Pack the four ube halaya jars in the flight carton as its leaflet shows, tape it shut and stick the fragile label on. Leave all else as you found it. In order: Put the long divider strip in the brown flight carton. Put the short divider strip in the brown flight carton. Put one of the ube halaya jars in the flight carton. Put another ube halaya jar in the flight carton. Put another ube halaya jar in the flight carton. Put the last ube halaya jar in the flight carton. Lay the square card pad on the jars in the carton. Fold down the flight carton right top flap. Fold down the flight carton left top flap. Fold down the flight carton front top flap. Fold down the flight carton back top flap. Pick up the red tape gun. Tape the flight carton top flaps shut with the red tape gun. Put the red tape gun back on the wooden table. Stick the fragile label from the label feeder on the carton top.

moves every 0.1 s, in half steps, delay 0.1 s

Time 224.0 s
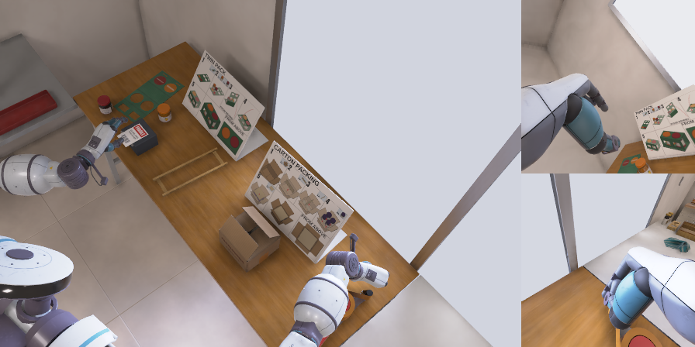C558 R616925410517593533589500455000t530554600i526560654m509555593e514859309 L386871527536558573475582448038t521483653i521402655m508446593e244882474

B489531480
B488534478
B487536477
B486537476
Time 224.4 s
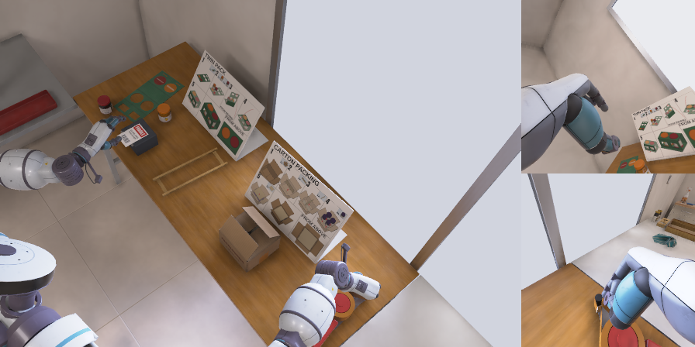C558 R605925396519593532586500449000t530554600i526560654m509555593e498859303 L383872529541558571471582450038t521483653i521402655m508446593e238882484

B486538475
B486539475
B487538476
B487536477
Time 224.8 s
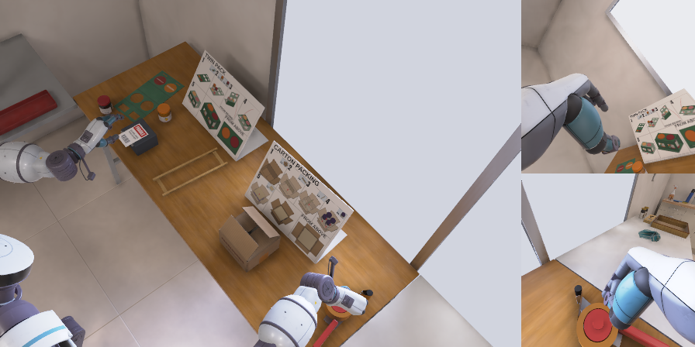C558 R594925384521593531582500443000t530554600i526560654m509555593e480859298 L381871530545558568468582452038t521483653i521402655m508446593e233882497

B488534479
B489531481
B490527483
B491523485
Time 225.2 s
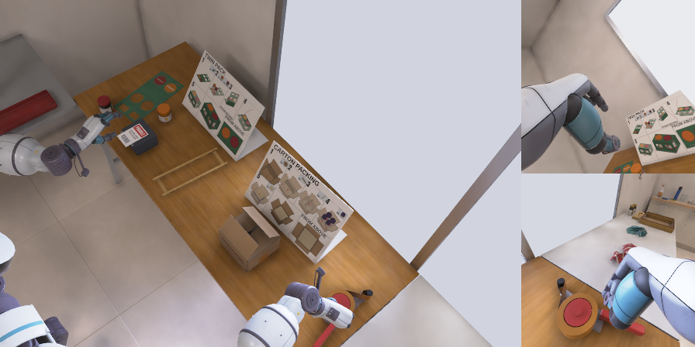C558 R581924373523593530579500438000t530554600i526560654m509555593e464859295 L379871533550558565465582454038t521483653i521402655m508446593e230882508

B493518488
B495513491
B497508495
hold
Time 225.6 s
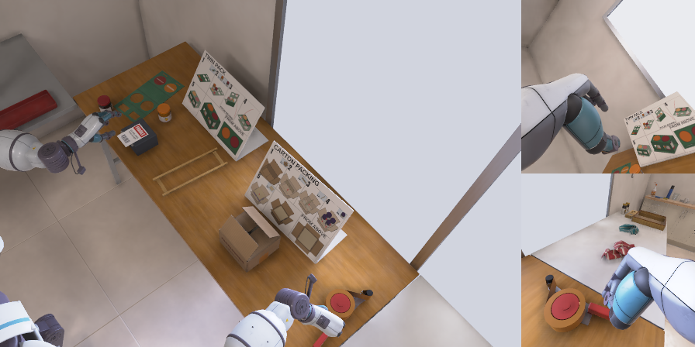C558 R576924369524593529577500436000t530554600i526560654m509555593e457859293 L378871534551558563464582455038t521483653i521402655m508446593e228882513

hold
hold
hold
hold
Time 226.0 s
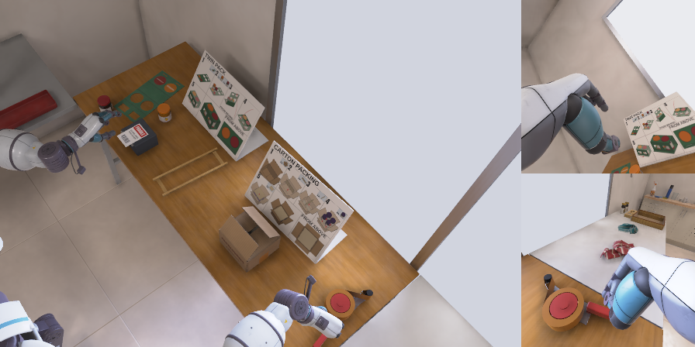C558 R577925368524593529577500436000t530554600i526560654m509555593e457859293 L379871534551558563464582455038t521483653i521402655m508446593e228882513

hold
hold
hold
hold
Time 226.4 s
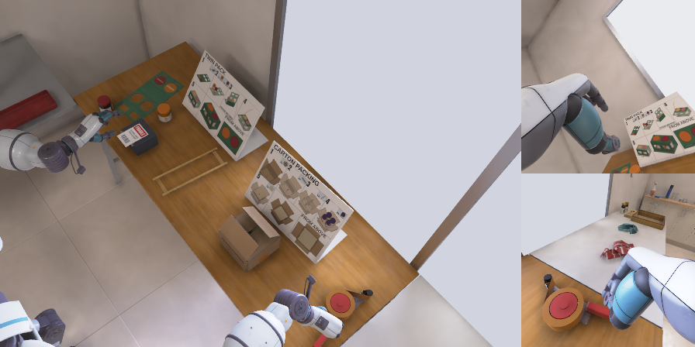C558 R576925368524593529577500436000t530554600i526560654m509555593e457859293 L378871534551558563464582455038t521483653i521402655m508446593e228882513

Rt500501505i499506502m500500502
Rt498497525i498525505m499502518
Rt495474548i498548504m498524546
Rt493444548i502558499m497552556
Rt494440529i504542498m498564542
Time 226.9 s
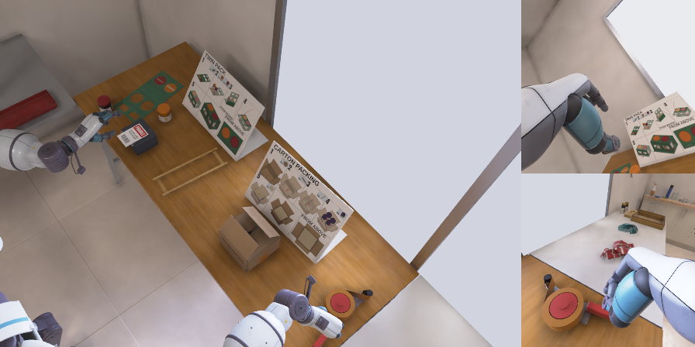C558 R576925368524593529577500436012t527544636i524590659m507563626e457859293 L378871534551558563464582455038t521483653i521402655m508446593e228882513

Rt497456507i505530495m499548517
Rt499479498i504516496m500527502
Rt499491498m500515500
hold
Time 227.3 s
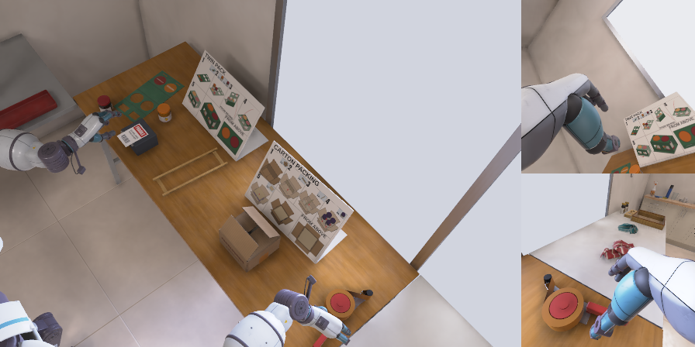C558 R576925368524593529577500436116t522489653i529628654m505623654e457859293 L378871534551558563464582455038t521483653i521402655m508446593e228882513

Rt500501500i501500500m500499500
R498512492t500506501i500496501m500492499
R492530482500502500500t500509501i500493501m500489500
R491532480t500510501i500491501m500489500
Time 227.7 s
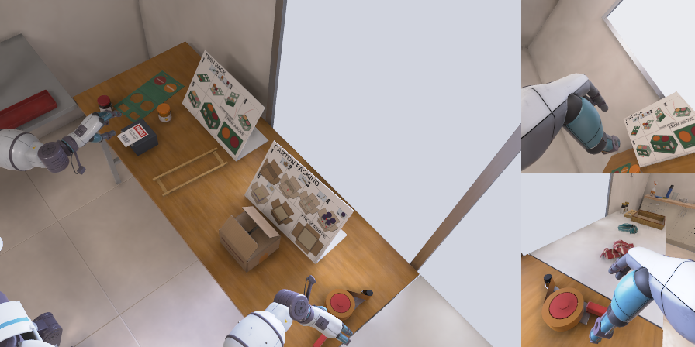C558 R576926367524593529577500436114t522491653i530627654m505623654e456860292 L378872534551558563464582455038t521483653i521402655m508446593e228882513

Rt500511500i500490500m500489500
Rt500511500i500490500m500489500
Rt500511500i500489500m500489500
Rt500510500i500489500m500489500
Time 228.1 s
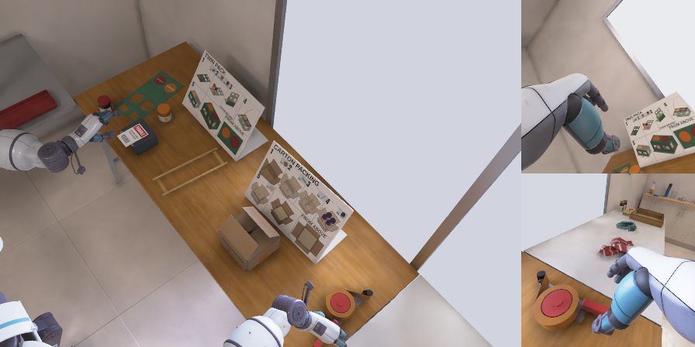C558 R575929365524593529576500435087t522504653i530614655m506610654e456860291 L378871534551558564464582455038t521483653i521402655m508446593e228882513

Rt500511500i500489500m500489500
Rt500510500i500489500m500495500
Rt500503500i500496500m500496500
Rt500502500i500496500
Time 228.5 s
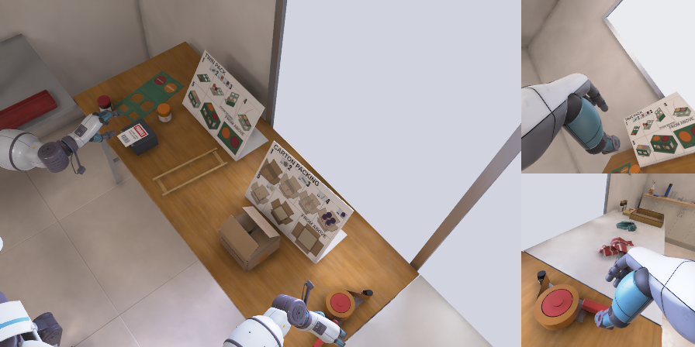C558 R575929365524593529576500435062t522516653i530600655m506598655e456860291 L378871534551558563464582455038t521483653i521402655m508446593e228882513

R500500500t500499500i500499500m500499500
Rt500508499i500493499m500497499
Rt500501500i500498500m500499500
Rt500504500i500497500m500498500e497516497
Rt500498500i500502500m500501500e497528499
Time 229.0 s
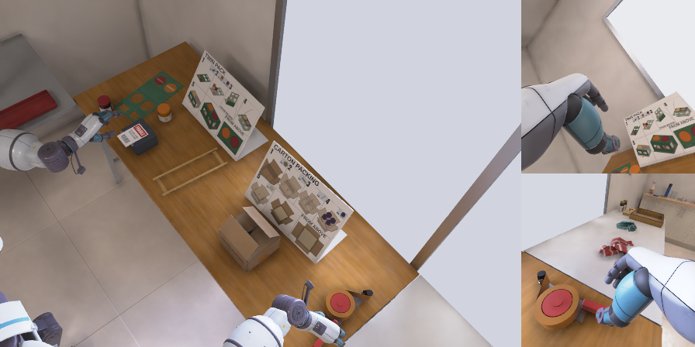C558 R575929365524593529576500435056t522520653i530596655m506596654e456861291 L378871534551558563464582455038t521483653i521402655m508446593e228882513

R500502500m500501500e496538499
Re493538498
Re494540500
R501500502e495538504
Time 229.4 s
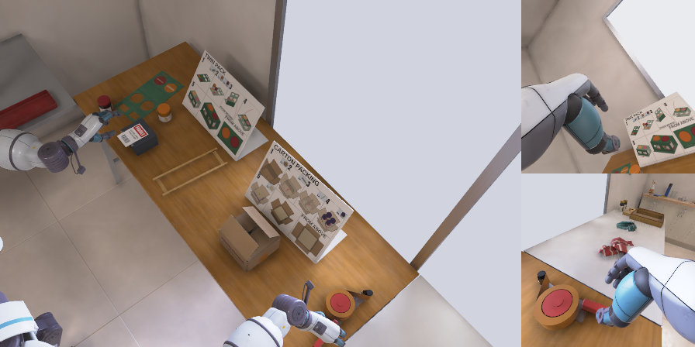C558 R575929365524593529576500435058t522519653i530597654m506597654e455869291 L378871534551558563464582455038t521483653i521402655m508446593e228882513

Re493538504
Re493540504
R499500498e490542503
R500500500e492542507
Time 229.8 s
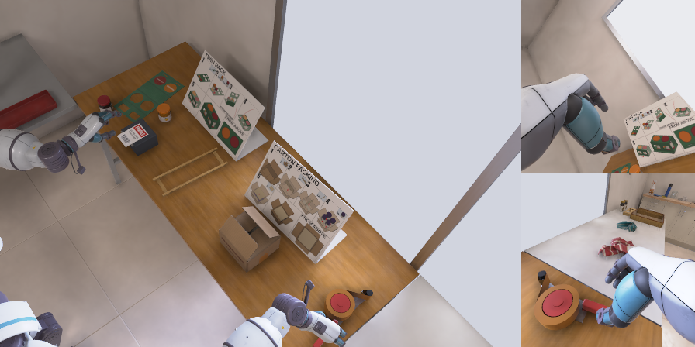C558 R575929365524593529576500435058t522519653i530597654m506597654e453878291 L378872534551558563464582455038t521483653i521402655m508446593e228882513

Re493538511
Re492540513
Re491534511
hold
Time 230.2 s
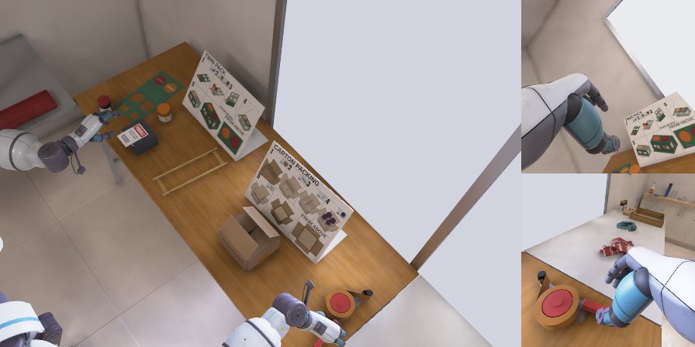C558 R575929365524593529576501435058t522519653i530597654m506597654e452885294 L378871534551558563464582455038t521483653i521402655m508446593e228882513

hold
hold
R509530508t500501500
R520562515t500502500i500499500
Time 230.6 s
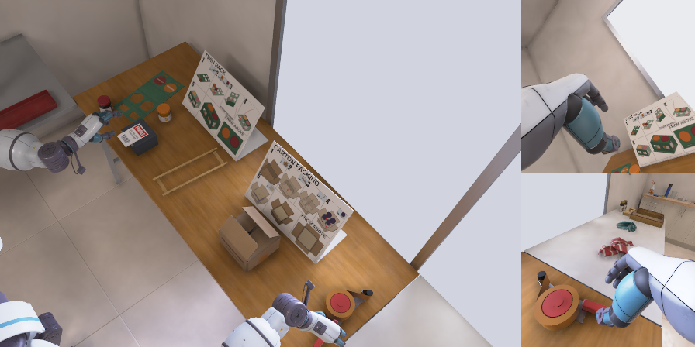C558 R575930365524593529576500435058t522519653i530597654m506597654e451886295 L378871534551558563464582455038t521483653i521402655m508446593e228882513

R524582522500502500500t500507500i500496500m500498500
R523576520t500501500i500499500m500499500
R518564517t500506500i500496500m500498500
R513552515t500498500i500501500m500500501
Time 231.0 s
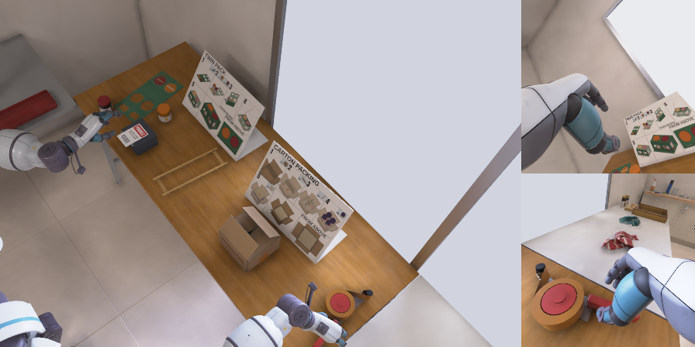C558 R580945369524593529576501435053t522522653i530595654m506596654e452892305 L378872534551558564464582455038t521483653i521402655m508446593e228882513

R511546515t500498500
R511542513
R507526508m500500499
R503510503m500500499
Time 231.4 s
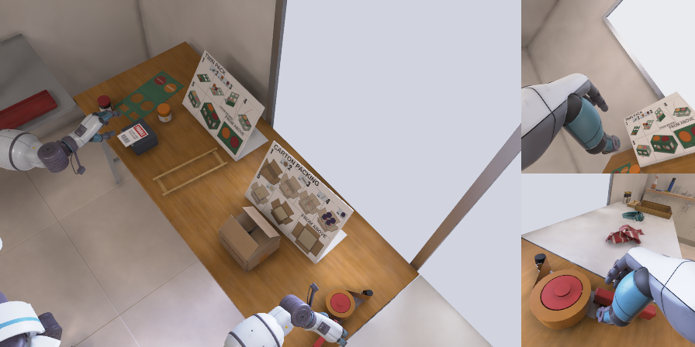C558 R582955372524593529576501435055t521521653i530596654m506596655e452895311 L378872534551558563464582455038t521483653i521402655m508446593e228882513

hold
hold
hold
hold
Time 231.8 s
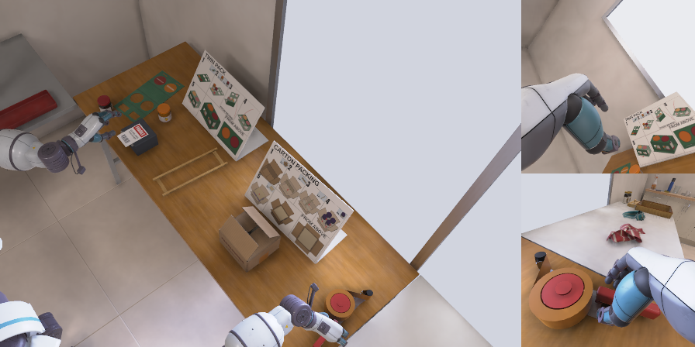C558 R582955372524593529576500435055t521521653i530596654m506596654e452895311 L378871534551558563464582455038t521483653i521402655m508446593e228882513

R500500500t500503500i500497500m500497500
Rt500505500i500495500m500495500
hold
Rt500504500i500496500m500496500
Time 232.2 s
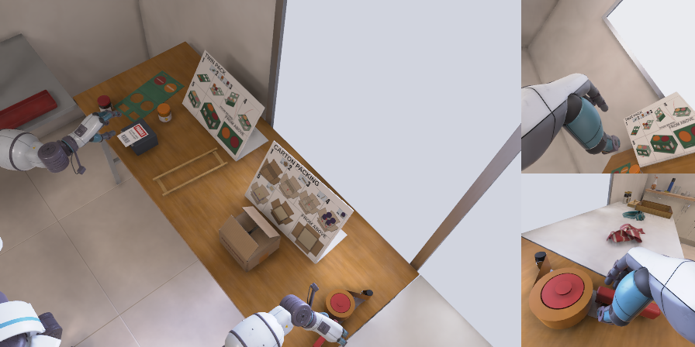C558 R582955372524593529576500435046t522525653i530591654m506591654e452895311 L378871534551558563464582455038t521483653i521402655m508446593e228882513

Rt500503500i500496500m500496500
Rt500503500i500496500m500496500
Rt500503500i500496500m500496500
Rt500504500i500496500m500496500
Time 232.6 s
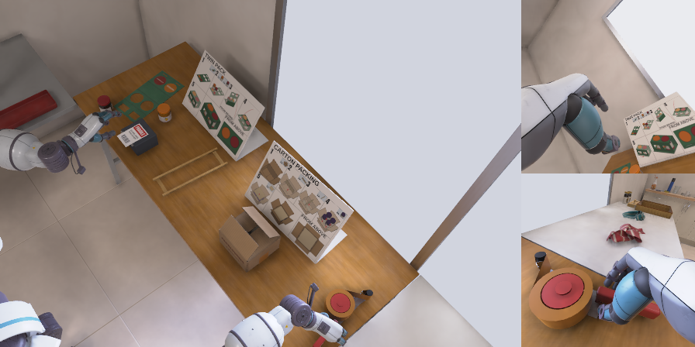C558 R582955372524593529576500435039t522528653i530587654m506587654e451895311 L378871534551558563464582455038t521483653i521402655m508446593e228882513

Rt500504500i500496500m500496500
Rt500504500i500496500m500496500
Rt500504500i500496500m500496500
Rt499504500i500496500m500496500
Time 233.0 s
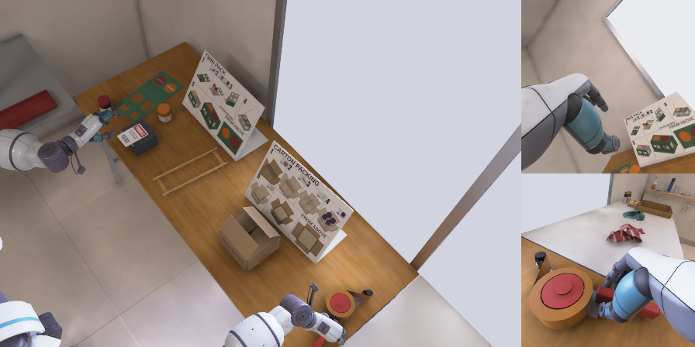C558 R582955372524593529576500435029t522533653i530582654m506582654e451895311 L378871534551558563464582455038t521483653i521402655m508446593e228882513

Rt499504500i500496500m500496500
Rt500504500i500496500m500496500
Rt500504500i500496500m500496500
Rt500504500i500496500m500496500
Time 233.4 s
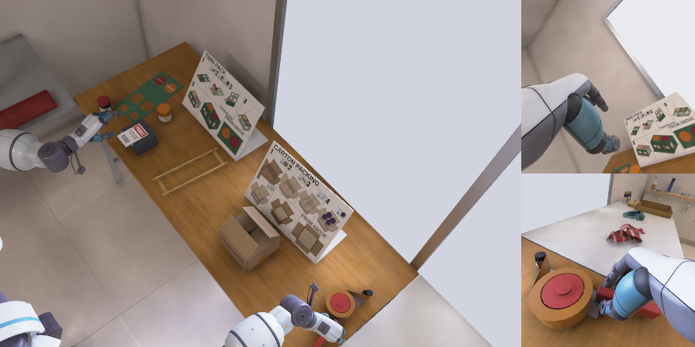C558 R582955372524593529576500434021t521537653i530578655m506578654e451895311 L378871534551558563464582455038t521483653i521402655m508446593e228882513

Rt500501500i500501500m500499500
Rt501511497i500493498m500497499
Rt502524492i500485495m500493497
Rt504533487i499479492m501490495
Rt503531488m501490495
Rt503531488i499479492m501489496
Rm500489496
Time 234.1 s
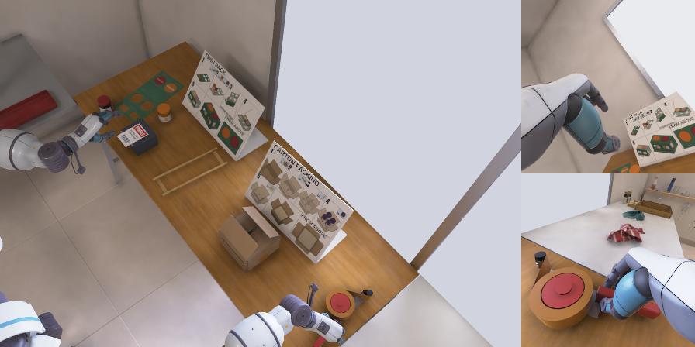C558 R582955372524593528576500434016t521540653i529576654m506576654e452895311 L378871534551558563464582455038t521483653i521402655m508446593e228882513

Rt504531488
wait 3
R499498498
hold
hold
R500498500
hold
R502494499498500501500 L505500496t500501500i500498500
R506476498485494501500e511478507 L537500479492504496500t500505500i500495500
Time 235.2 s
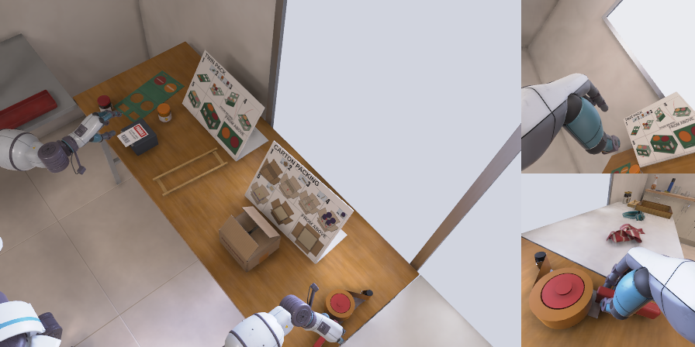C558 R583954372524593528576500435016t521540653i529576654m505576654e452895311 L379871534551558564464582455039t521483653i521402655m508446593e229883513

R511456496473486502500 L573498459486508490500t500508500i500491500
R516444497466484505500 L593498449481508487500t500511500i500489500e609576511
R516444499464484505500 L595500448481508487500t500512500i500489500
R514444504465484503500 L593500449484510489500t500510500i500491500
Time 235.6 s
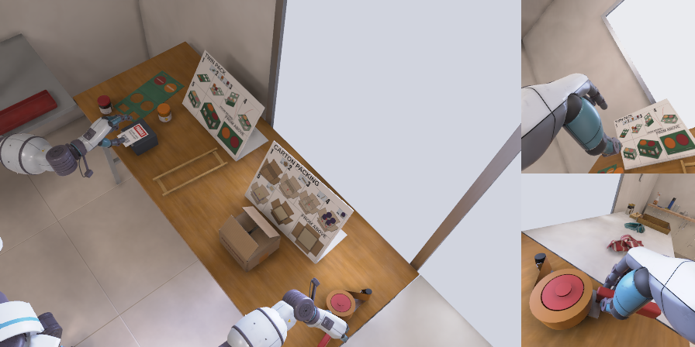C558 R585946371520597512581490443016t521539653i529575654m505576654e455887317 L394871525558560555467579448052t521492653i521392655m508446593e249897514

R510446505465484501500 L590500447484510489500e608556494
R509448510464484499500 L590496447483510487500e606546491
R509452514466482499500 L592498447481510487500e604542485
R506456517466482499500 L593500449481510487500e601540480
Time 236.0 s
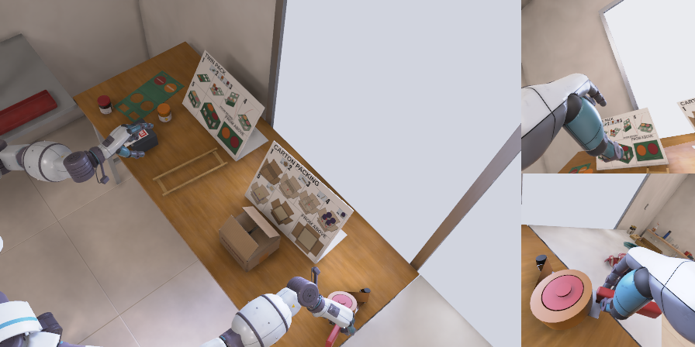C558 R587936371519597488588478457016t521539653i529575654m505576654e457881324 L413871513567561542469574441064t521500653i521385655m508446593e272907512

R502460520467484496500 L590506447483510487500e595540475
R500462525467484494500 L588510448483510487500e589540471
R499462523467484494500 L587516451482510489500e584536466
R496466527467484494500 L586522453479510494500e584528466
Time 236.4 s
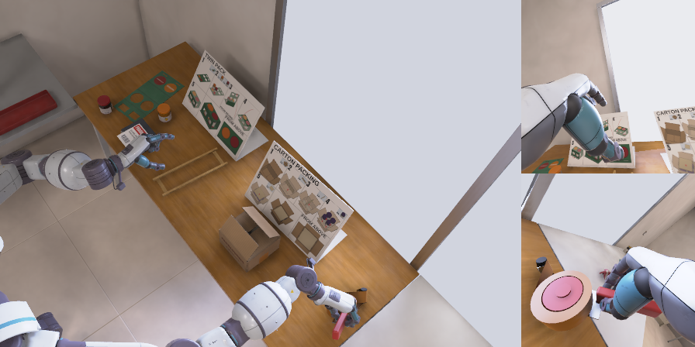C558 R588928374524591467591467476016t521539653i529575654m505576654e458878329 L433872502574560529471568433064t521500653i521385655m508446593e291915506

R492470528468484492500 L586530453475508500500e582518469
R487476532468482492500 L584538454472508505500
R488472529470484491500 L584540456470510506500
R488458523474488492500 L582548456471510507500e570514464
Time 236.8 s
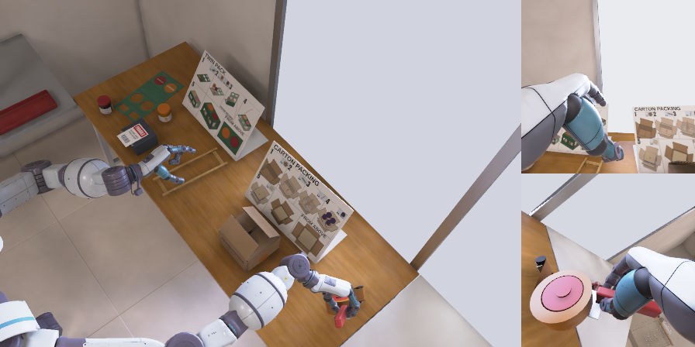C558 R587922379534579449591459496016t521539653i529575654m506576654e458877331 L451879491575565513466555424064t521500653i521385655m508446593e309919499

R490434516484490495500 L581550459471510507500e567510466
R492408509491490497500 L579550457471510507500e562508465
R491392505496488499500 L580552455470510506500e561508461
R486386502494480502500 L581552457470508506500e560508459
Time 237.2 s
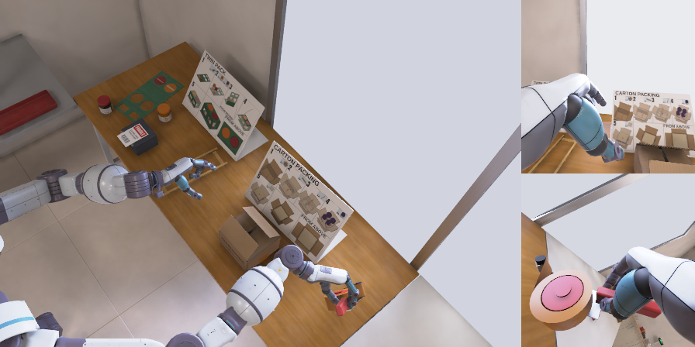C558 R586907382541571443589456509016t521539653i530575654m506576654e459871326 L469890481571570493457535417064t521500653i521385655m508446593e322921491

R483388506490470503500 L581554457471508507500e560506457
R479392507489464504500 L581556459473510507500e560504457
R480392509490462503500 L581554459472510505500e557500456
R480392509490462503500 L581556459470508506500e559498455
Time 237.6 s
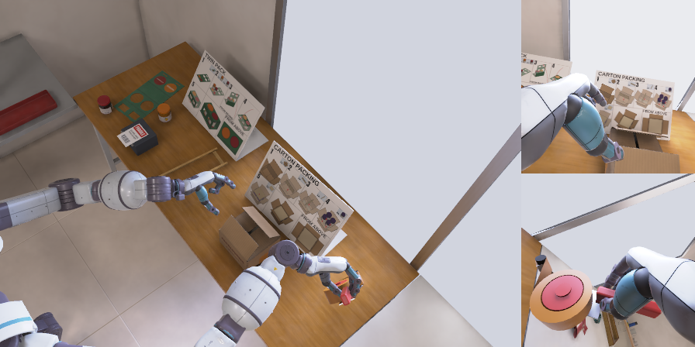C558 R583884384552568448586459532016t521539653i530575654m506576654e460862311 L486902471566570473450515415064t521500653i521385655m508446593e335921482

R480388509490464503500 L576548463472508505500e555492457
R479390507490464503500 L547534476482504504500
R479388507490462501500
R479390507489462499500e492458456
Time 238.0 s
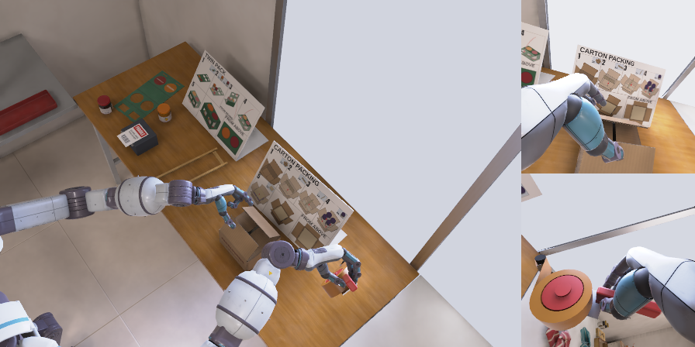C558 R580862386563565458574464556016t521539653i530575654m506576654e459854301 L499910463562567459445499416064t521500653i521385655m508446593e343920475

R478386509489462499500e493452465
R475392512489462499500e492458469
R470404516489462499500e494462477
R459424524489462497500e491474473
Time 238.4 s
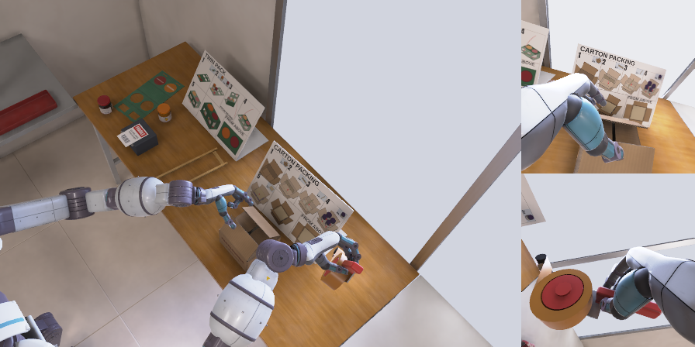C558 R575839389574561471556469577016t522539653i530575654m506576654e457845294 L498910464562567459446500416064t521500653i521385655m508446593e343921476

R445438533491462497500e491480473
R431458541490464495500e491488471 L500498500
R419478549490464495500e491496471
R414494558490462495500e491500473
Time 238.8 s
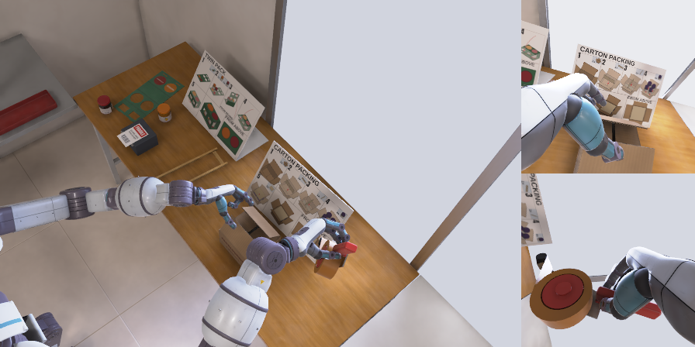C558 R561828398582556489529476593016t522539653i530575654m506576654e456842289 L498910464562567459446500416064t521500653i521385655m508446593e343920475

R413506556490462495500e492502475
R423532548490462495500e491512473
R438552537490462495500e489518468
R459582524492462494500e488526464
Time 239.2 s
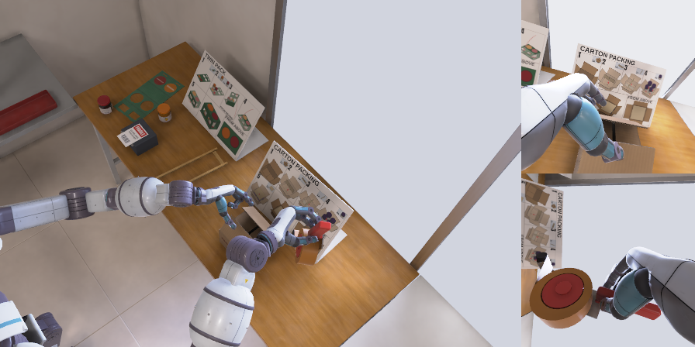C558 R547831408586551505505481598016t522539653i530575654m506575654e454844283 L498910464563567459446500416064t521500653i521385655m508446593e343920475

R473604515492462494500e488532464
R482612508493464492500e486532464
R482614508494464489500e484532465
R480612509494464489500e487528473
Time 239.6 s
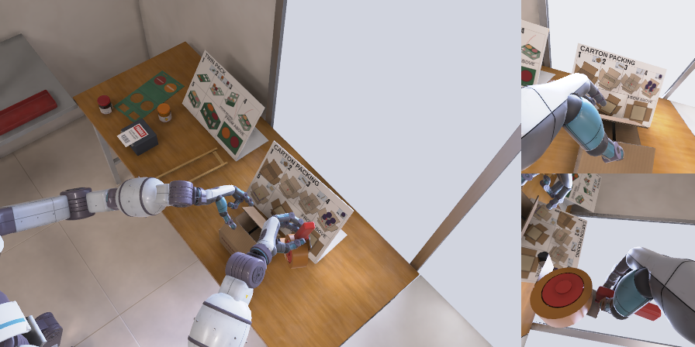C558 R541852412585547524479488597016t522539653i530575654m506575654e451851275 L499910464562567459446500416064t521500653i521385655m508446593e343920475

R482618508494464489500t502532488e493532484
R484610509497466490500
R488604508497468490500
R487602506495468491500
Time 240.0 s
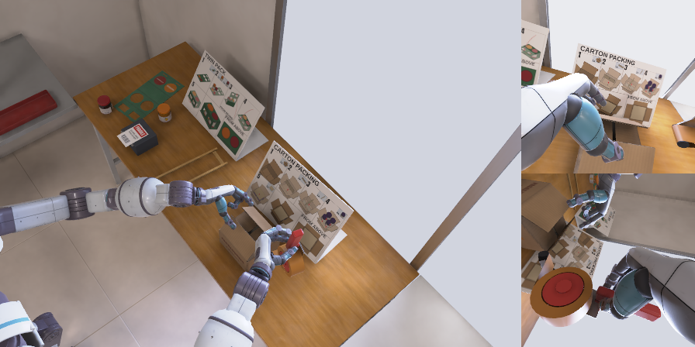C558 R537874415580541544455494589016t522539653i529575654m506575654e449859272 L498910464562567459446500416064t521500653i521385655m508446593e343921476

R485606507494466489500
R487580506497474490500
R495538504
R500502500499498498500
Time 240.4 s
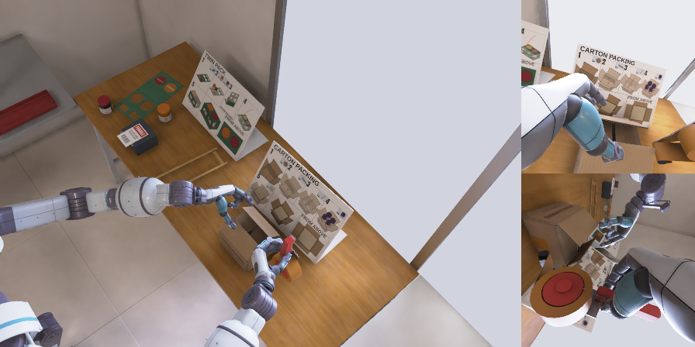C558 R534893417572537558438499578016t523539653i529575654m506575654e448871274 L499910464562567460446500416064t521500653i521385655m508446593e343921476

hold
Rt500532488
hold
R500500500 L500500500
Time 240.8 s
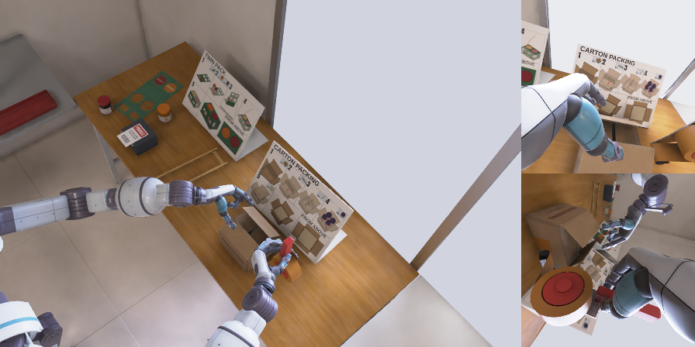C558 R534893417572537558437500578016t522539653i529575654m506575654e448870274 L498910464562567459446500416064t521500653i521385655m508446593e343921475

R500500500 L497498499
hold
R498498501
hold
